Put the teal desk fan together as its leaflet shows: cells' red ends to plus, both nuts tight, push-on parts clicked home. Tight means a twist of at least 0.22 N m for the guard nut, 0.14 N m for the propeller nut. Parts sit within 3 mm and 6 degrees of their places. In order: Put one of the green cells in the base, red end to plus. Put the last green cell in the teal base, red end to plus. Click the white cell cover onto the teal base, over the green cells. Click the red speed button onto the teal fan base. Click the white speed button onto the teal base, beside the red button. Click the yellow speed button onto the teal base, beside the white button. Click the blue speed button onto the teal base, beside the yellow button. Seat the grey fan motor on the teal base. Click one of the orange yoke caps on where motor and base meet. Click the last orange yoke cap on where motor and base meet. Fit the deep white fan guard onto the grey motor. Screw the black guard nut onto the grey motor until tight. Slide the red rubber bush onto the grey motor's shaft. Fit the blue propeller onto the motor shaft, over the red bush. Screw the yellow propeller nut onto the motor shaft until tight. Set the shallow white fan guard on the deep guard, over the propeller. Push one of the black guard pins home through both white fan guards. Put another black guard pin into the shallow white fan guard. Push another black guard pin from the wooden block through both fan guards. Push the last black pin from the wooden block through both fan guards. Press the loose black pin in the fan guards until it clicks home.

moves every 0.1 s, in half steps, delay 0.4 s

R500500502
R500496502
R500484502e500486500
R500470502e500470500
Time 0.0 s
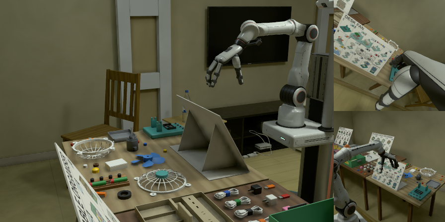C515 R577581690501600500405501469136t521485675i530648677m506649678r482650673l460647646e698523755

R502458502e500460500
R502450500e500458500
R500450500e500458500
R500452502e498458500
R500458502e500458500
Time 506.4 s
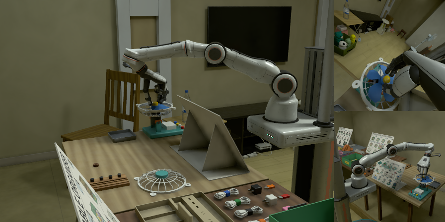C515 R484610713504600502584496555045t521533677i534599678m509599678r486559585l468559576e560541675

R504496500502480500500r500500502l500500502
R504496498502460500500
R504496496500444500500
R502496496500434500500
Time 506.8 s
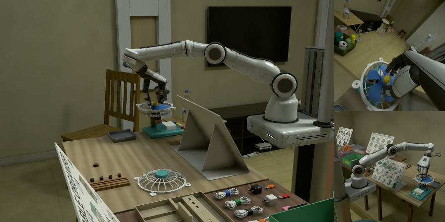C515 R484610714504600502584496555047t521532676i534601678m509601678r486557592l470555583e560541675

R502496496502432502500
R504496496502426502500
R504496496500420502500
R504494496500416502500
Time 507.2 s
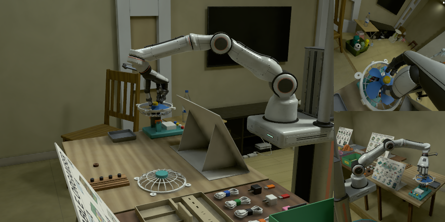C515 R484611714503600503556495583048t521532677i534601678m509601678r486557593l469556584e569525671

R504496496502414502500
R506498496502412502500
R506498498500412502500
R506496500500414502500
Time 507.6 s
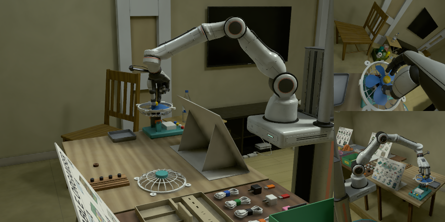C515 R484611713501600504509496600048t521532677i534601678m509601678r486557593l469556584e581512669

R506496500500428502500
R506496500498444502500
R504496500498456502500
R502496500500464502500
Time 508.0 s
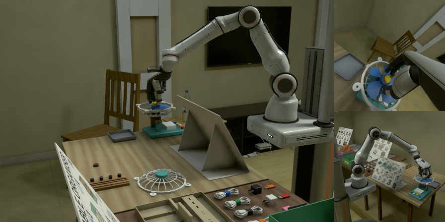C515 R485611713498600504439496579048t521532677i534601678m509601678r486557593l469556584e600498671

R502498500500468502500
R504498502498470502500
R504498502498474502500
R502496502498476502500
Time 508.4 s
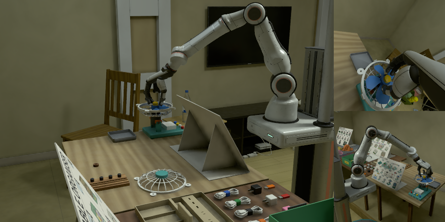C515 R485610713497600503417496555048t521532677i534601678m509601678r486557593l469556584e605496673

R502498500500476500500
R502498502500474500500
R502498500498472500500
R502498502498472502500
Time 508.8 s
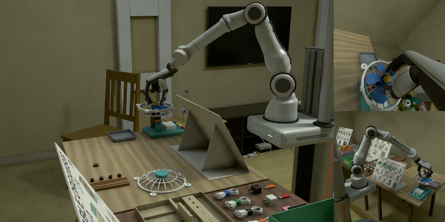C515 R485610713496600502407496536048t521532677i534601678m509601678r486557593l469556584e606496675

R502498500498472502500
R502498500498466500500
R502498500498458500500
R502498500498454500500
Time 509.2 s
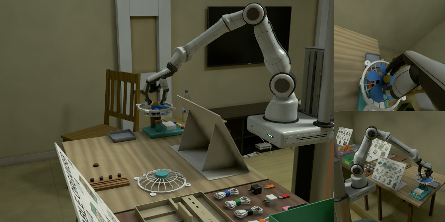C515 R485610713496600501402496517048t521532677i534601678m509601678r486557593l469556584e606497678

R502498500498450500500
R502500502498436500500
R502500502498422500500
R502500504498416498500
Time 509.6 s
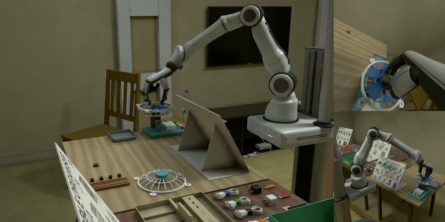C515 R485610713496600500401496489048t521532677i534601678m509601678r486557593l469556584e603498682

R502500502496414498500
R502502502496418496500
R502502502498424496500
R502500500498426496500
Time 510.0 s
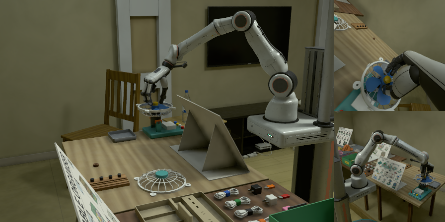C515 R485610713495600499419496441048t521532677i534601678m509601678r486557593l469556584e596505689

R502500500498432496500
R502500500500444494500
R504500498500460494500
R504500496
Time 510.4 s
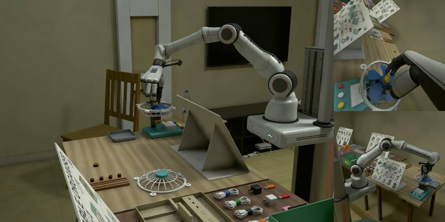C515 R484610714497600496468495405048t521532677i534601678m509601678r486557593l469556584e582520698

R504500498500496496500
hold
R504500498
hold
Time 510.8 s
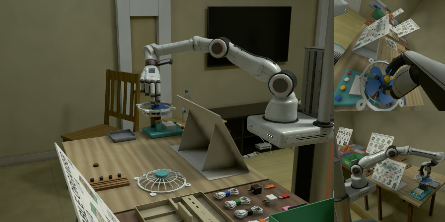C515 R484610714499600495505495400048t521532677i534601678m509601678r486557593l469556584e570537702

hold
Rt500502500i499498500m500498500
Rt500508500i499492500m500492500
Rt500512500i500488500m500488500
Rt500511500i500488500m500488500
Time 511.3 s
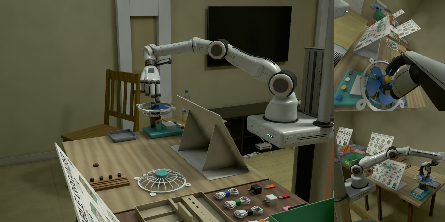C515 R485611714500600495505495400047t521532677i534601678m509601678r486557593l469556584e569540702

Rt500499500i500499500m500499500
Rt500502499i500499499m500499499r500500499l501500499
Rt501507498i499498499m500498498r500500496l501501496
Rt501514497i499493499m500493498
Rr500500496l501501496
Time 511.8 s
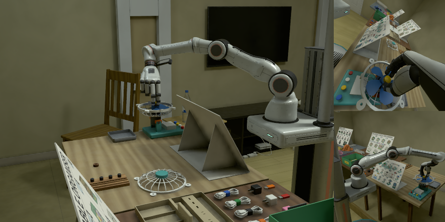C515 R485611714500600495505495400026t521543677i534590678m509589678r486557593l469556584e569540702

Rt500508498i500497499m500495499r500500496l501501497
Rt500506499i500498499m500496499r500501496l501501497
R502498498500512500500r500501496l500501497
R504498498500528500500r500501496l500501497
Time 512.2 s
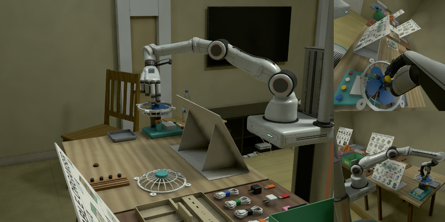C515 R485611714500600495505495400022t522545676i533587678m509589677r486557590l470556581e569540702

R506498498500544500500t501508498r500501496l500501497
R504498498500558502500t501509497m500496498r500501496l500501497
R504498498500566504500t502510497i499497499m500495498l500501497
R506498496500568504500t501510497r499502498
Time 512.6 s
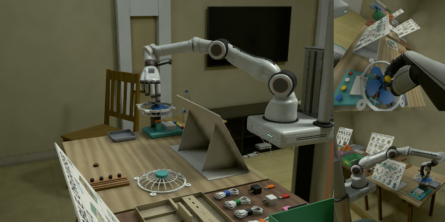C515 R484611714501600495501495400022t521544676i533587677m509588678r486558586l470558577e570538702

R506496496502568504500r499502498
R504496496502566504500
R504496496502568504500t502510498r500501499
R504496496502566504500
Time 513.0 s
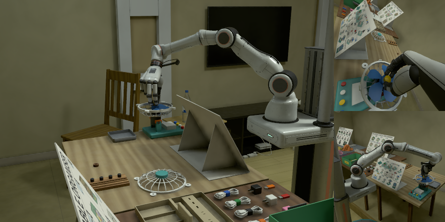C515 R485611714500600495462496408022t521544676i533587677m509588677r486559581l469559573e580523699

R504496496502566502500
R504498496502566502500
R504498496504562502500
R504498496504556502500
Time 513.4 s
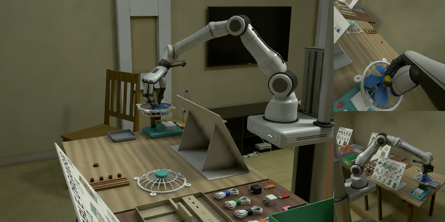C515 R485611714498600496422496438022t521545676i533587677m509589677r486561579l469560572e592508692

R502498496502550502500
R502498498502542500500
R502498498504534500500
R502496498504528500500
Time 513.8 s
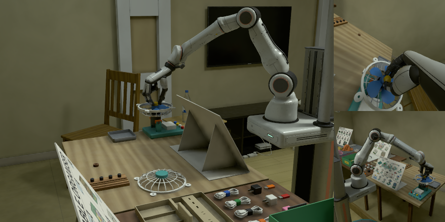C515 R485611714496600498402496482022t522545676i533588677m509589678r486561579l469560572e601500684

R502496496502528500500
R502498498502526500500
R502498498502524500500
R502496498502520500500
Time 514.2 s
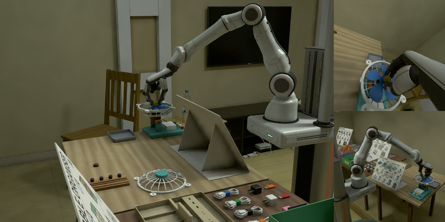C515 R485611713496600500402496517022t522545676i533588677m509589678r486561579l469560572e605497678

R502496498502512500500
hold
Rt500507498i500496499
Rt500505498i500497499m500495498
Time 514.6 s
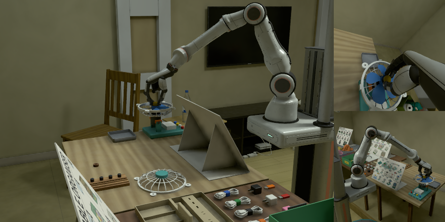C515 R485611713496600500406496534022t522545676i533588677m509589678r486561579l469560572e606496676

hold
Rt500506498
R502496498500506500500t501509498i499497499m499494498
R502496498500512500500t501510498
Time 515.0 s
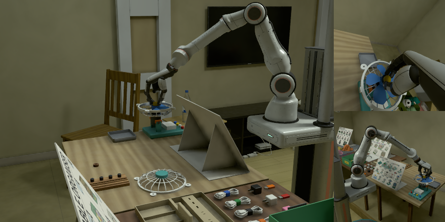C515 R485611713496600501408495539022t522545676i533588677m509589678r486561579l469560572e606496676

R502496498500520500500t501511498
R502496498500528500500t501510498
R502496500502532500500t501510497i500495499m500493497
R502496500502534500500t501512497i500494499m500492497
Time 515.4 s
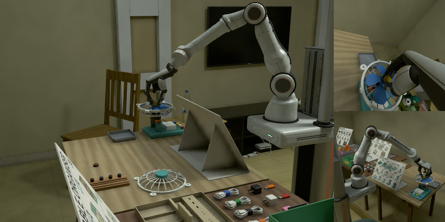C515 R485611713496600501409496542022t522545676i533587677m509589677r486561579l469560572e606496675

R502496500502530500500t501514496
R502496498502522500500i499494498m500491497
R502496500502512500500t501516496i498493498m500490497
Rt501512497i499494499m500491497
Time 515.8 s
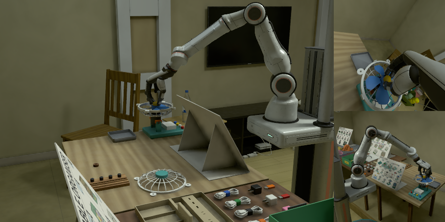C515 R485611713496600502420496560022t522545676i534588677m508589678r486561579l469560572e605496674

Rt501510497i499496499m500492497
Rt501512497i499495499
Ri499495498
Rt501511497i499496499
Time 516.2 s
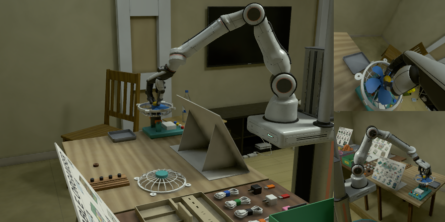C515 R485611713496600503429495570021t521545676i534587677m509588678r486561579l469560572e603497672

R502498498500502500500
R502498498500506500500t502511497
R504496500500514500500
R504496500500524500500
R502496500500532500500
R502496498500530500500
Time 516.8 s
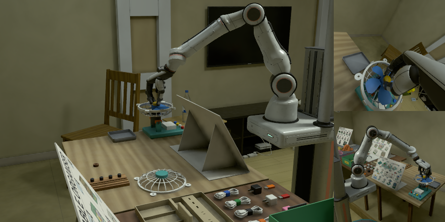C515 R485611713496600503430495571022t521545676i534587678m509588678r486561579l469560572e603497672

R502496500500522500500t502512497
R502496500500514500500t503511498
Rt504512497
Rt504515496i499495498m499490496
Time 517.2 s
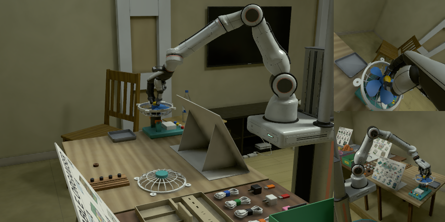C515 R485610713497600504444495583022t521545676i534586678m509589678r486561579l469560572e601498671

Rt504516495i499494498
hold
hold
R504498500500508500500
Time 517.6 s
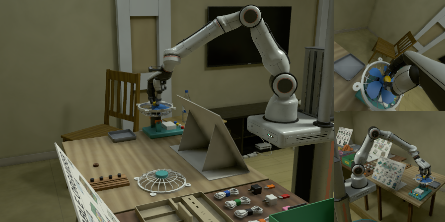C515 R485610713497600504451495587021t520545676i534586678m509588678r486561579l469560572e598499670

R504498500500518500500
R502498498500528500500
R502496500500532500500
R502496500500528500500t506515496m499489495
R502498498500522500500t506514496i499495498m499490495
Rt507516496i499494498m500489495
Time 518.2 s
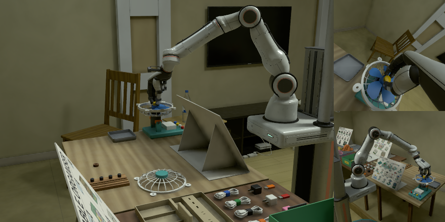C515 R485610713497600504456495590021t520545676i534586678m509588678r486561579l469560572e597500670

R504498500500504498500t505516496
hold
R504498500500502500500
hold
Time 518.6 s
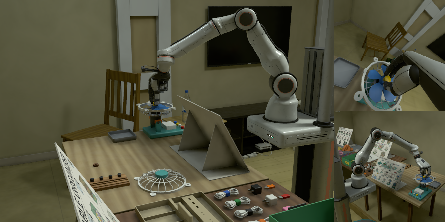C515 R484610713498600504475495597020t521545676i534585677m508588678r486561579l469560572e593502669

hold
R504498500500508500500t505523492i498491497m499486494
R504498500500518500500t506525492i497490497m499485494
R502498500500528500500
R502498500500534500500m499484493
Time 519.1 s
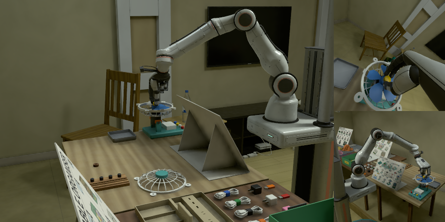C515 R485610713498600504477495597020t521546676i534585677m509588678r486561579l469560572e592503669

R502498500500530500500
R504500500500522498500
hold
R504498500500504500500
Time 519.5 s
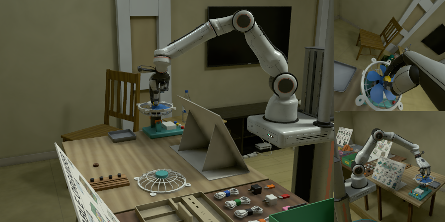C515 R485610713499600504488496599019t521546676i534585677m509589678r486561579l469560572e589505669

hold
hold
R504498500500510500500
R504498500500518500500
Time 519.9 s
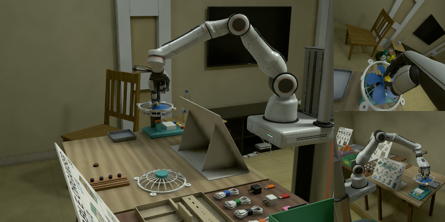C515 R484610713500600504504496600019t520546676i534585677m509589678r486561579l469560572e585508669

R502500500500528500500
R502500500500534498500t508525492
R504504500500530498500t504519494i499494498m499487495
R504508500500522498500t498511496i500497499m500491497r500500501l500500501
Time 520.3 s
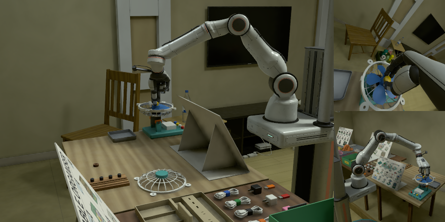C515 R484610713500600504507496600019t520546676i534584677m509589678r486561579l469560572e584509669

hold
Rt499511496m500489496l501499501
hold
Rt499513495i499496498m499488495
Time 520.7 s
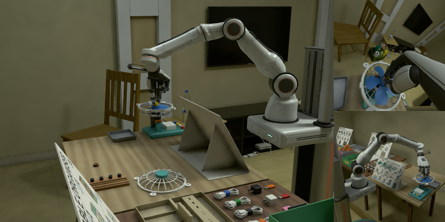C515 R484609713500600505527495596007t525555674i532580676m509587677r486561579l469560572e578514669

R504508500498502500500
Rt500514494i499495498m499487494r499500499l500501500
hold
Rt500514495
Rt499507498i500501500m499492497r500499502l501499502
